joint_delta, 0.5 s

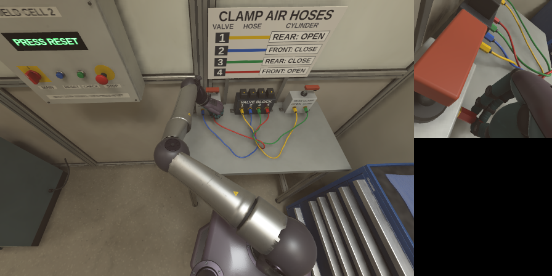R joints -67 87 -77 58 43 79 96, 586 278 59, 5 1 -100, 20 -98 0, 5, tips 14 33 125, 24 53 126, 6 51 127, -10 43 56, -22 42 51. Torso joints 740. Base. Camera 8 174 762, 52 13 -84, 25 -97 0

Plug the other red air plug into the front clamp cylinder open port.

R555509500401493533530495t502523492i498490496m499488493r500500500l500500500 B500500500
